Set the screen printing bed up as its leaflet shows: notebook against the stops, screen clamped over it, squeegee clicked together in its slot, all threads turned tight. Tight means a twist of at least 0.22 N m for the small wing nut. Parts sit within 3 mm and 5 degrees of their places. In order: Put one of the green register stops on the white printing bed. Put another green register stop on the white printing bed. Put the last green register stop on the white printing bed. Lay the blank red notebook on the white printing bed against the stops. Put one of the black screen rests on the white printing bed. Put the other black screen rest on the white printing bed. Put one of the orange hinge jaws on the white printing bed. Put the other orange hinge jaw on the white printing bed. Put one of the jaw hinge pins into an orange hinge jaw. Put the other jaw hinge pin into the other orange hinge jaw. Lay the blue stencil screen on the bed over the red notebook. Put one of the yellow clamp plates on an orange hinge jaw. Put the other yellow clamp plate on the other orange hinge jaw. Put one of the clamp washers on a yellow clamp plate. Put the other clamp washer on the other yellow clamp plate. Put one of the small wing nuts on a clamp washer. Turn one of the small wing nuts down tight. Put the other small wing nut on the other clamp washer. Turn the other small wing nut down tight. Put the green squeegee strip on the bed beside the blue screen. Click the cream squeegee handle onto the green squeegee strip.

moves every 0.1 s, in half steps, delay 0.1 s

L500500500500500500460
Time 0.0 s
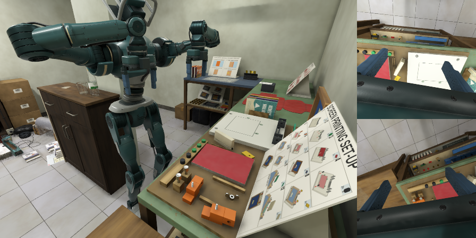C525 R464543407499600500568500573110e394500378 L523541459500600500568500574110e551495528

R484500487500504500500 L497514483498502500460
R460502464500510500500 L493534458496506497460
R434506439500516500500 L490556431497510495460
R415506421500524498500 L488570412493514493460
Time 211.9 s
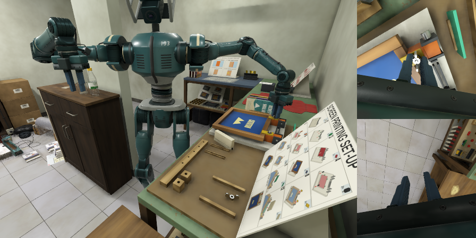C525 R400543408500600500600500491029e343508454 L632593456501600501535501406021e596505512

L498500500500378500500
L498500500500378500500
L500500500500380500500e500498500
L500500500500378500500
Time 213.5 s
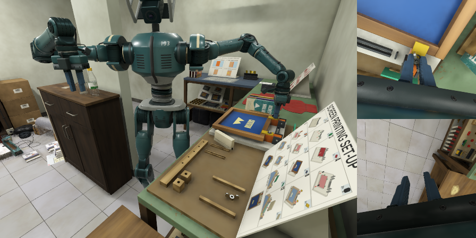C525 R400543408500600500600500491029e343508454 L632593456502600501553498584012e596501510

L500500500500622500500
L500500500500622500500
L500500500500622500500e499512506
L500500500500622500500
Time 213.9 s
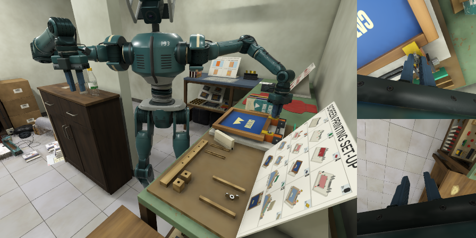C525 R400543408500600500600500491029e343508454 L632593456501600501599499511012e596503511

L500500500500622500500
L500500500500622498500
L500500500500622498500
L500500500500620500500e499510504
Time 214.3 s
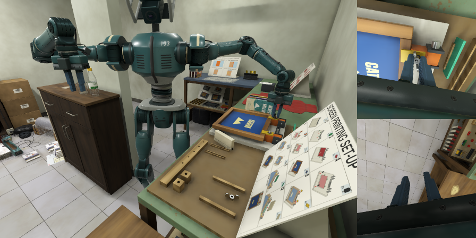C525 R400543408500600500600500491029e343508454 L632593456501600501570500429012e596504512

L500500500500622500500
L500500500500622498500
L500500500500606498500
L500500500500520500500
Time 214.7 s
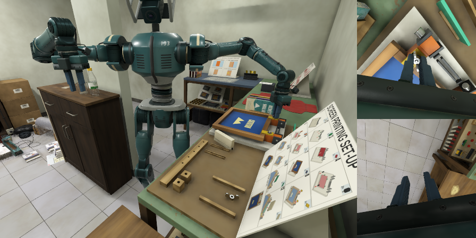C525 R400543408500600500600500491029e343508454 L632593456501600502489502401012e596505512

L500500500500432500533e500500500
L500500500500388500500
L500500500500378500500e500500500
L500500498500380500500
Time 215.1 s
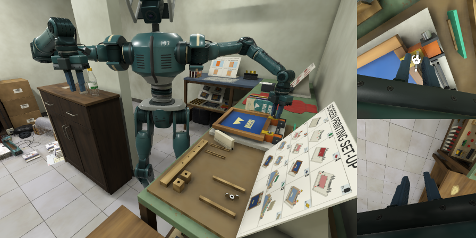C525 R400543408500600500600500491029e343508454 L632593456501600501536501407027e596505512

L500500500500380500500
L500500500500380500500e500494498
L498500500500380500500
L500500500500378500500
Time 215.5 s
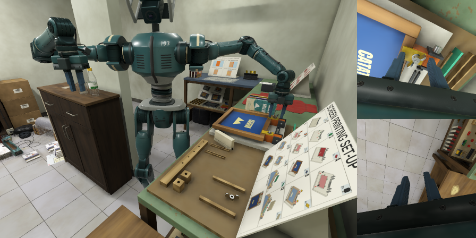C525 R400543408500600500600500491029e343508454 L632593456501600501595499469045e596504511

L500500500500378500500e500496498
L500500500500378500500
L500500500500378500500
L500500500500378500500e501492496
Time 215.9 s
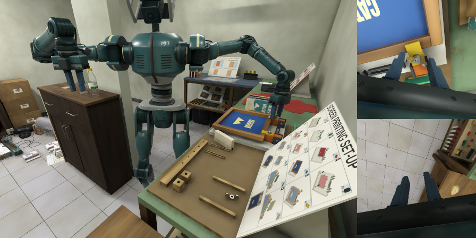C525 R400543408500600500600500491029e343508454 L632593456502600501583498555045e596503511

L500500500500378500460
L500498500498378500460
L500498500498394500460e500496498
L500500500500478502465
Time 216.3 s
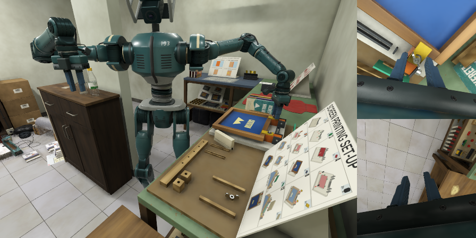C525 R400543408500600500600500491029e343508454 L632593456502600501520498598035e596500510

L500502502500570500500
L500500500500614500500
L500500500500620500500
L500500500500622500500e499512506
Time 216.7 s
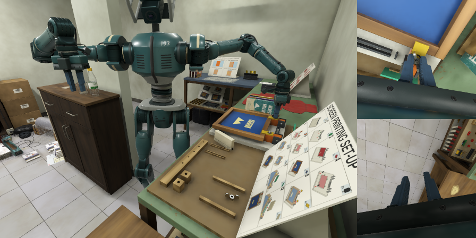C525 R400543408500600500600500491029e343508454 L632593456501600501554498584012e596501510

L500500500500622500500
L500500500500622500500
L500500500500624500500
L500500498500620500500e499510504
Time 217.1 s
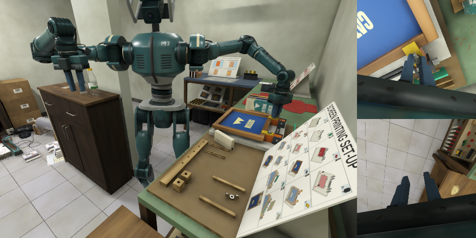C525 R400543408500600500600500491029e343508454 L632593456501600501599499510012e596503511

L500500498500620498500
L500500498500622500500
L498500498500622500500
L498500498500624500500e499510504
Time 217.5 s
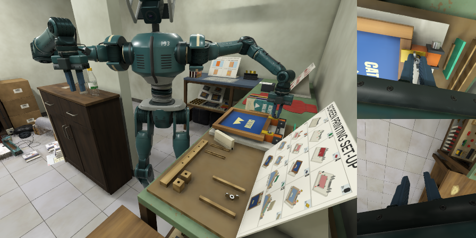C525 R400543408500600500600500491029e343508454 L632593456501600502570501429012e596504511

L498500498500614500500
L498500498498572500500
L496500497498530500500
L496500497500508500500
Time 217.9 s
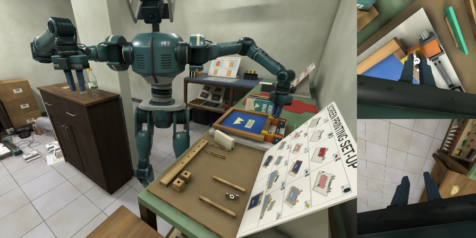C525 R400543408500600500600500491029e343508454 L633593457501600501514501401012e596505512

hold
L496500497500504500518
hold
hold
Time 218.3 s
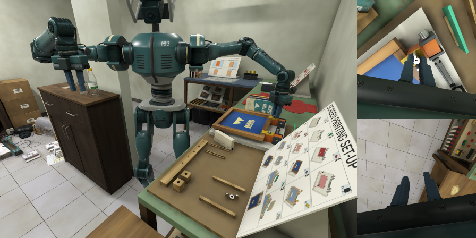C525 R400543408500600500600500491029e343508454 L632593456501600501512501401016e595505512

L500500500500500500500
L500496500
L495472495
L485450483500502500500
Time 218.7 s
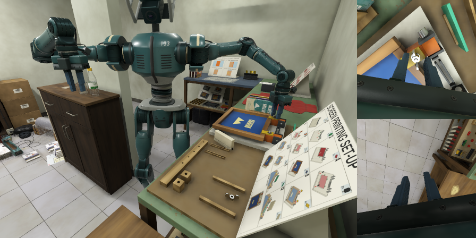C525 R400543408500600500600500491029e343508454 L632593456501600501512501401030e595505512

L460462452500504500500
L433484421500506500497
L420502404502508500500e526512446
L416508401502510502500
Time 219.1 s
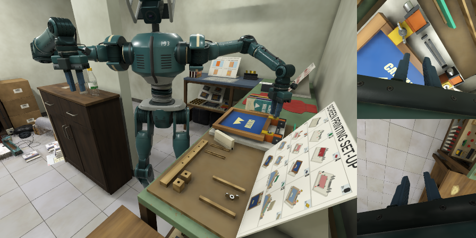C525 R400543408500600500600500491029e343508454 L622586444502600501508501400027e597503510

L415510399500510502500
L416510401500510500500
L416510401500510500500
L416510401500510500500
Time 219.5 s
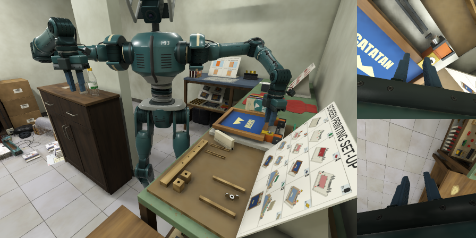C525 R400543408500600500600500491029e343508454 L604588422502600502501502400027e602506493

L417510399500510500500
L419510400500510500500
L419510400500512502500
L418510402500512500500
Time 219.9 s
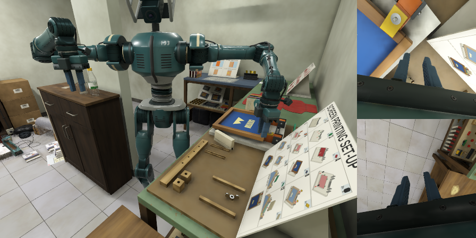C525 R400543408500600500600500491029e343508454 L586591400501600502493502400027e604512470

L416510401500510500500
L417510399498510500500
L418510402498510500500e450518393
L418508402500510500500
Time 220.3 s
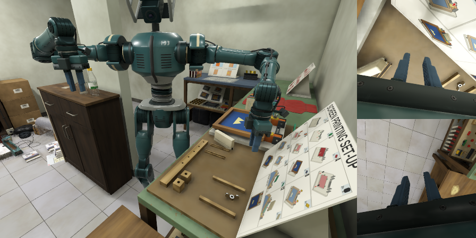C525 R400543408500600500600500491029e343508454 L569593378501600502485502401027e598518446

L417506397498510500500
L417510399498510500500
L419512400498510500500
L422516404498508500500
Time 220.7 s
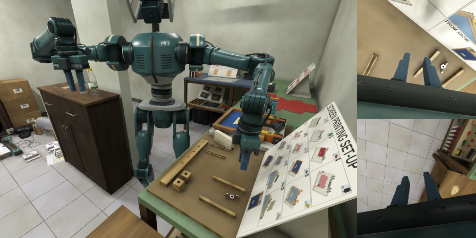C525 R400543408500600500600500491029e343508454 L551596356501600502478502402027e583522424

L437530423498506500500
L457540445498506500500
L481530472
hold
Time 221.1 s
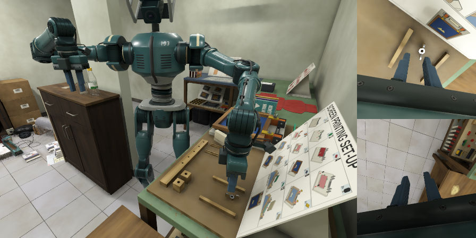C525 R400543408500600500600500491029e343508454 L539602342502600502474502404027e563528410

hold
hold
hold
hold
hold
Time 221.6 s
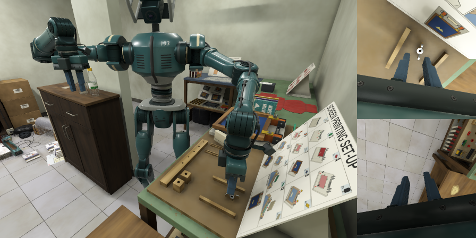C525 R400543408500600500600500491029e343508454 L539602341502600501474501404027e562528409

L502502498
hold
hold
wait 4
L505520495e489500494
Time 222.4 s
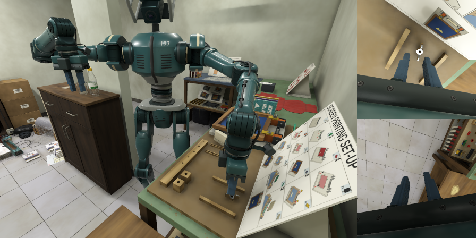C525 R400543408500600500600500491029e343508454 L539603341502600501474501404027e562528409

L508540489500498502500e479514494
L506542489
L503532494
L500516498
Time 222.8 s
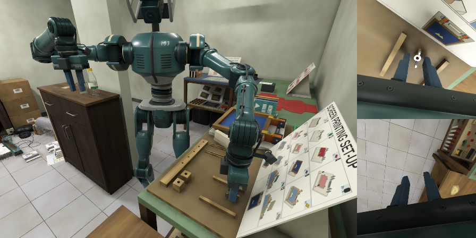C525 R400543408500600500600500491029e343508454 L541609340501600501474501403027e558531408

L500504500
hold
L502500500498500500473
hold
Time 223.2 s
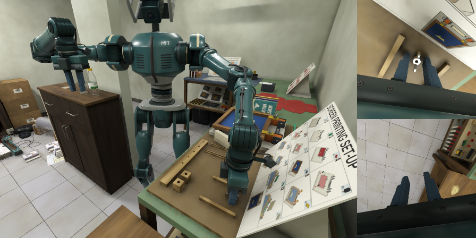C525 R400543408500600500600500491029e343508454 L541611340501600501474501403027e557532408

L500500500500500500500
hold
hold
hold
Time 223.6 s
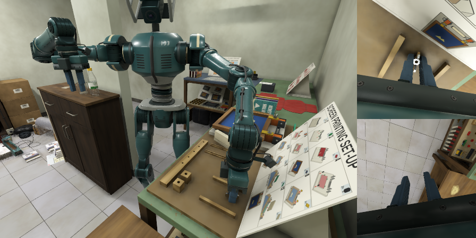C525 R400543408500600500600500491029e343508454 L541611340501600501474501403013e557532408

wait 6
L505474507500498500500
L517452519500494500500
L542448548500488500500
L565462577502482500500
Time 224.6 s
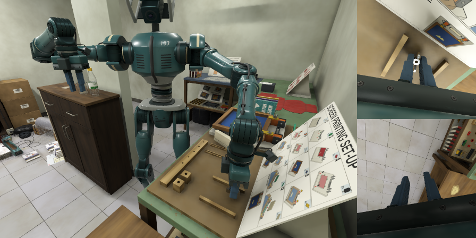C525 R400543408500600500600500491029e343508454 L542606341501600500476500403013e563529410

L578468587502478500500e604470576
L579472592502476502500e595470582
L579474592502474502500e585472591
L581476592502474500500
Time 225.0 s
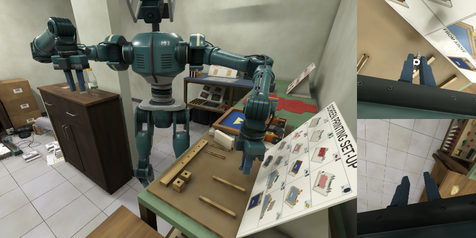C525 R400543408500600500600500491029e343508454 L557598359501600500491500400013e584523426

L581474592502474500500
L579476592502474500500
L581476592502472500500
L579476590502474500500
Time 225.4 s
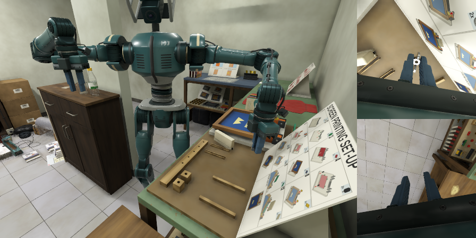C525 R400543408500600500600500491029e343508454 L572593376501600500508500400013e598518447

L581474590502474500500
L577474589500476500500
L579476590500476500500
L576482585502478500500e505486594
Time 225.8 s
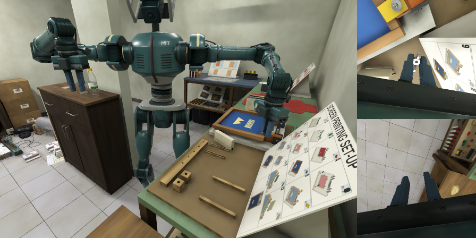C525 R400543408500600500600500491029e343508454 L591587398501600500530500405013e604512469

L561504568502482500500e498490567
L540524546500490500500e497492536
L522522522e499498516
L507508507500498500500e499500504
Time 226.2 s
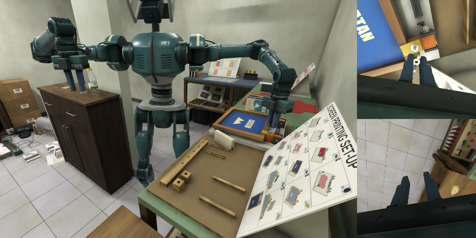C525 R400543409500600500600500491029e343508454 L604587413501600500541500409013e604509484

hold
L500500500
L500502500
L500516502
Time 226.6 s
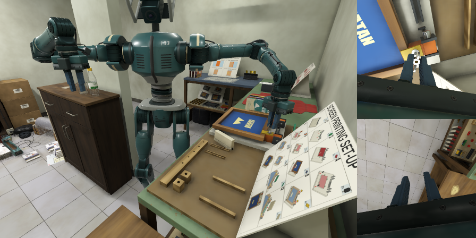C525 R400543408500600500600500491029e343508454 L605588414501600500542500409013e604509485

L499528506
L499528504500500498500
L500522502
L500514500
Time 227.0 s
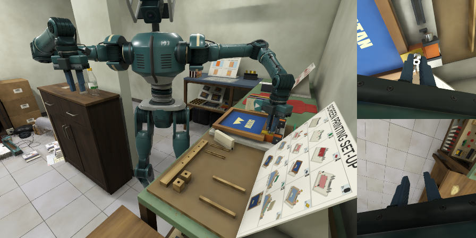C525 R400543408500600500600500491029e343508454 L604592415501600500542500409013e604509484

hold
hold
hold
L500504500500500500532
hold
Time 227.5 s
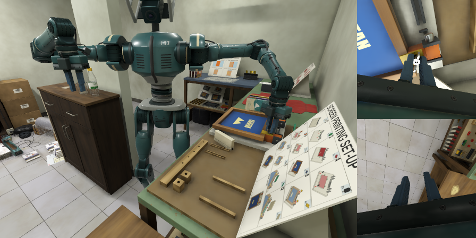C525 R400543408500600500600500491029e343508454 L604593415501600501542500409013e604509483

hold
hold
hold
hold
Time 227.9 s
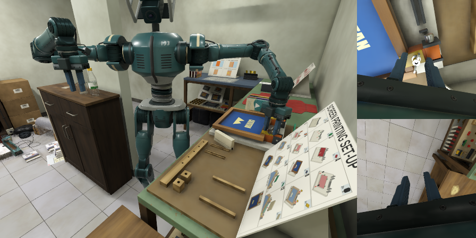C525 R400543408500600500600500491029e343508454 L604594415501600501542500409040e604509483

L500498500
L498496500500502500500
L498496500500476500500
L498498500500428500500
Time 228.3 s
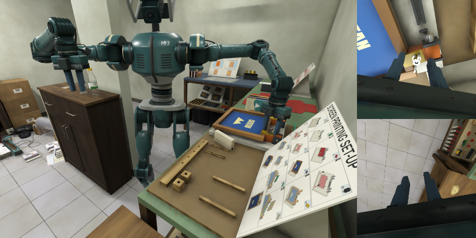C525 R400543408500600500600500491029e343508454 L604594415501600501542500409045e604509483

L500500500500392500500
L500500500500382502500e500504500
L500500500500380502500
L500500500500380500500
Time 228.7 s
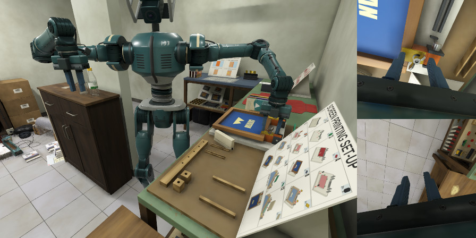C525 R400543408500600500600500491029e343508454 L604593415501600500590499456045e604509483

L500500500502380500500
L500500500500378500500e502506502
L500500500500378500500
L500500500500378500500
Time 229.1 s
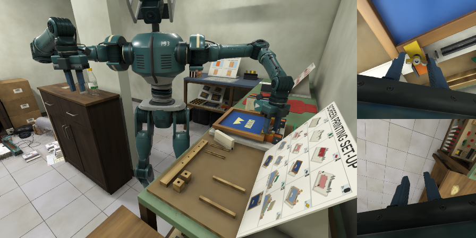C525 R400543408500600500600500491029e343508454 L604593415502600501591498542045e604509483

L500502502500380500500
L500500500500380500500
L500498500500380502500e500502500
L500500500500380502500
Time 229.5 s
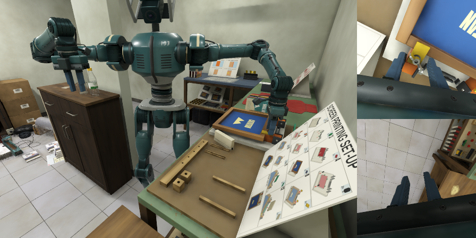C525 R400543408500600500600500491029e343508454 L604593415502600501523499597045e604509483

L500500500500406500500
L500500500500454500500
L500500500500488500500
hold
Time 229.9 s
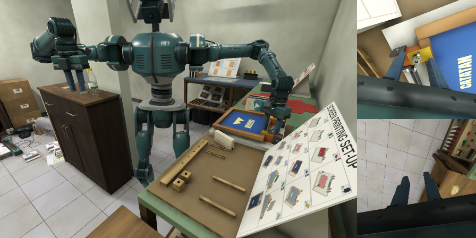C525 R400543408500600500600500491029e343508454 L604593415501600501460500591045e604509483

hold
L500500500500500500460
L500500500500500500460
L500500500500500500460
L500500500500500500465
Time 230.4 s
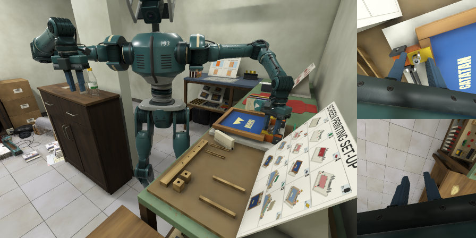C525 R400543408500600500600500491029e343508454 L604593415501600501459500591035e604509483

hold
hold
hold
hold
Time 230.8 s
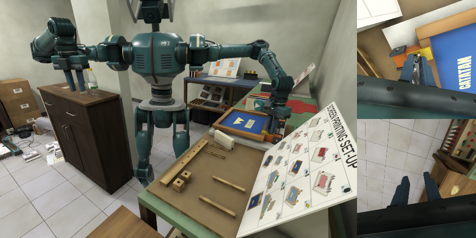C525 R400543408500600500600500491029e343508454 L604593415501600501459500591013e604509483

L500502500500526500500
L500502500500572500500e501506504
L500504500500604500500
L500504500500612500500
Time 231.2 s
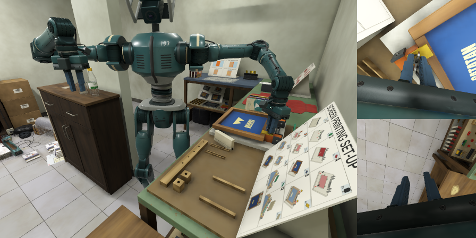C525 R400543408500600500600500491029e343508454 L604593415501600501492499600013e604510483

L500504500500616500500
L500504500500616500500
L500504500500614500500
L500504500500614500500
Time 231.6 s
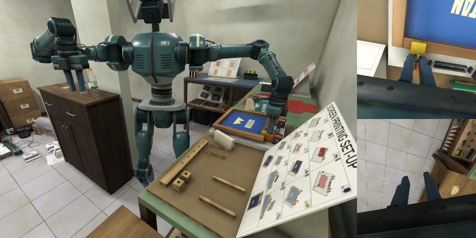C525 R400543408500600500600500491029e343508454 L604593415501600501569498572013e604509483

L500504500500616500500e501504504
L500504500500616500500
L500504500500616500500
L500504500500616500500
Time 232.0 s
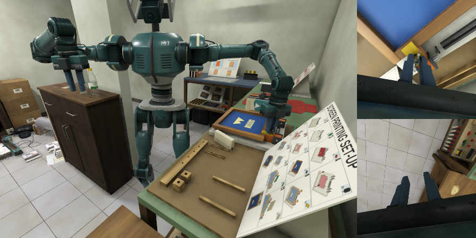C525 R400543408500600500600500491029e343508454 L604593415501600501600499496013e604510483

L500504500500616500500
L500504500500614500500
L500504500500614500500e501506504
L500502500500614500500
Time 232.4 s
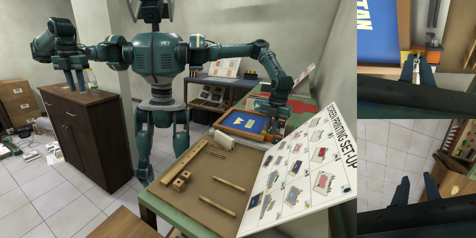C525 R400543408500600500600500491029e343508454 L604593415502600501563500422013e604509483

L500502500500614502500
L500502500500614500500
L500502500500616500500
L500502500500616500500
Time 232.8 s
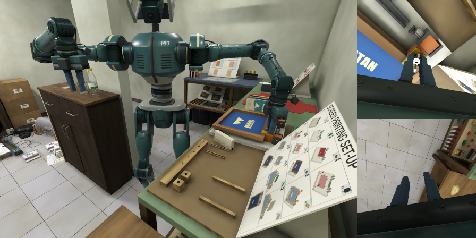C525 R400543408500600500600500491029e343508454 L604593414501600501483501401013e604509483

L500502500500614500500
L500502500500614500500e501504504
L500502500500564500500
L500502500500470500500
